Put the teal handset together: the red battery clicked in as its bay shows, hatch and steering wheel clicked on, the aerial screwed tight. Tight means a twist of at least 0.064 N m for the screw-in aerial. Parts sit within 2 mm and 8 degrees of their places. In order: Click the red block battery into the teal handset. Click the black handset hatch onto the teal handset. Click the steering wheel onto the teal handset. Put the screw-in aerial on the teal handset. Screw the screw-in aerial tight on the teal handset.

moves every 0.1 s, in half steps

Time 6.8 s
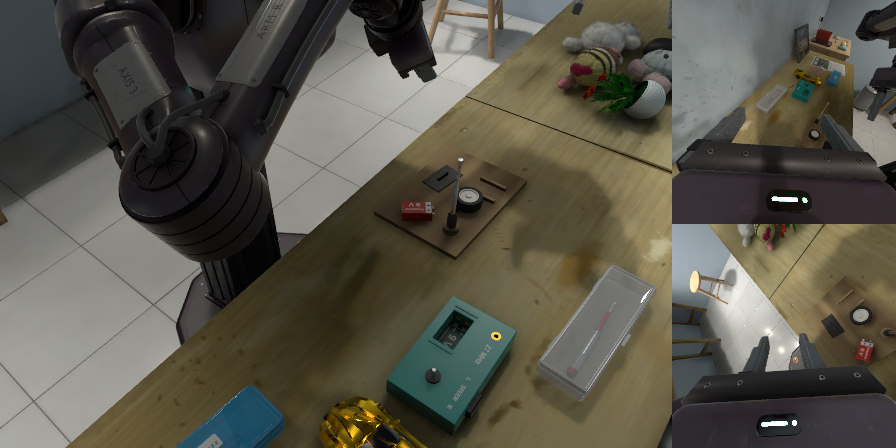C545 R525605429535580549519546413042e467571332 L590587427470539413405492529110e553567542

R489586450453520511500e533400516
R492584430454522506500e523406519
R495582414456524503500e518420522
R499578409460524499500e517442521
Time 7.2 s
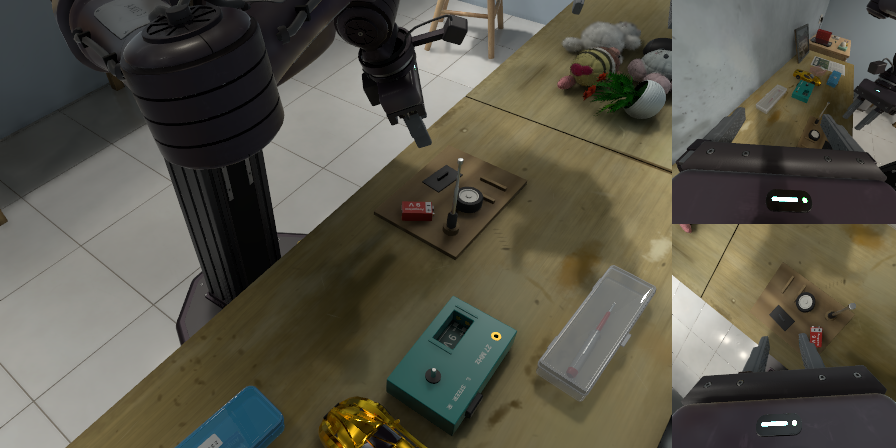C545 R525623413537592513500514401042e473551336 L590587427470539413405493529110e553566542

R499572418468520498500e515468517
R499564443480514497500e516496513
R498554468488508498500e517516508
R497538488e512520504
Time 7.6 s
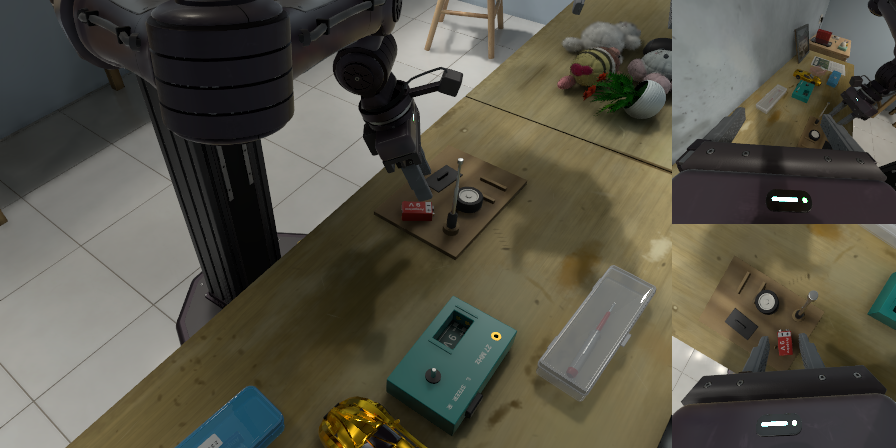C545 R525637402538592497491500400042e476548338 L590587427470539413405493529110e553566542

R497522497498500499500
R496508502
R496500502
hold
hold
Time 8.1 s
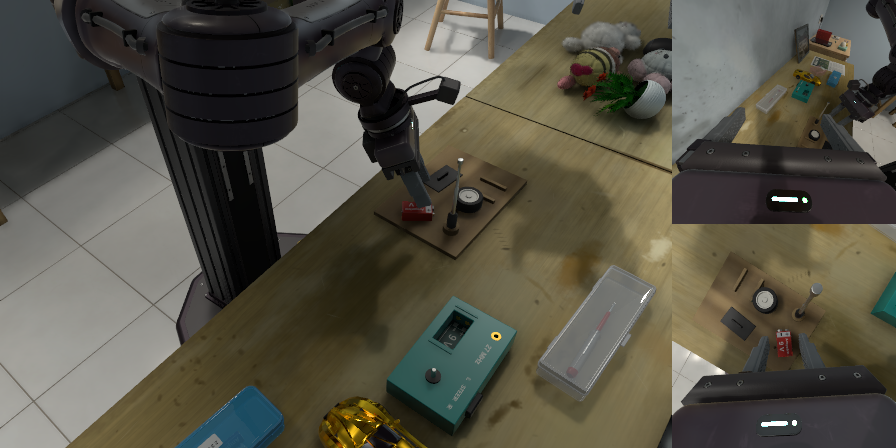C545 R525639402539592496491500400042e477550338 L590587427470539413405492529110e553566542

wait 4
R497498500
hold
hold
R494516501500500500496
R493534502
R496534502
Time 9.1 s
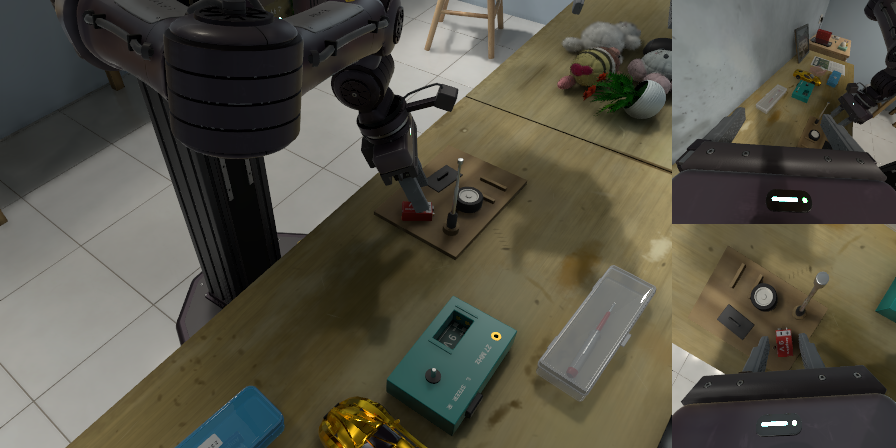C545 R524643402539592496491500400042e477552339 L590587427470539413405493529110e553566542

R497524500
R497518500
R497512500
R497506500
